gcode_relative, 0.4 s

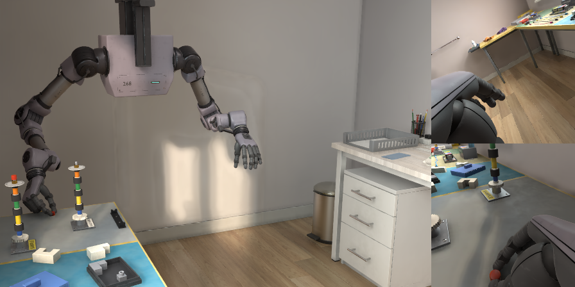R 370 -432 773, 36 47 -81, 70 -71 -9, 5, tips 16 31 125, 21 56 125, 5 44 69, -11 41 62, -27 38 56. L 402 307 861, 21 -17 -96, -97 4 -22, 96, tips 15 12 123, 26 -105 124, 5 -106 125, -16 -106 122, -40 -102 103. Base. Camera 2037 -574 1379, -88 41 -22, 42 91 0

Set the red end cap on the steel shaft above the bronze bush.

T1 G91 G1 X0.2 Y1.0 Z12.2 A0.0 B0.0 C0.0 S0.0
